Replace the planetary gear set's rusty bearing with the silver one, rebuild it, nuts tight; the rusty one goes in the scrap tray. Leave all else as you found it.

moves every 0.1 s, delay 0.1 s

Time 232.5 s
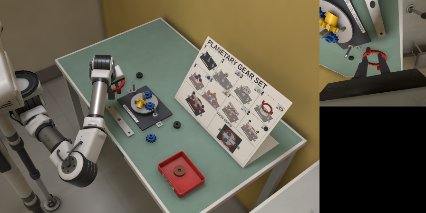C549 R458747484500590544409518462030e443721373

R518498479511515504500e466528477
R518498479511515504500
R519497479511515503500
R518498479511515503500
R518498479511515504500
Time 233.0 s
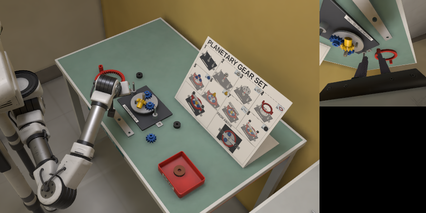C549 R467746473508579560402516492030e427735363

R518498479512515504500
R519499479512515504500
R519501482511516503500
R518506487511515503500
R516513497510513503500
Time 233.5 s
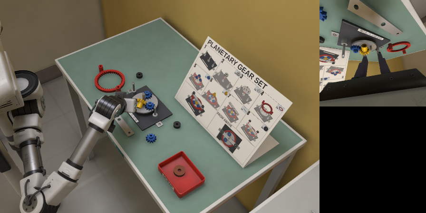C549 R476746462522567571403509522030e411747359

R514518504508511503500
R511520510506509502500
R507518511504506501500e499517505
R504511508502503501500
R501504503
